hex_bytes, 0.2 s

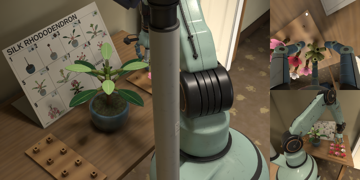R 55 957 1253, 0 100 0, 19 0 98, 61, tips 0 -39 146, 33 19 146, -33 19 146. Base. Camera 1016, 0 66 75, 100 0 0

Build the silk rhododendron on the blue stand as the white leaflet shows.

80280583A8008008009D18008257FA7C77DF7FB8397DF7FB800800800
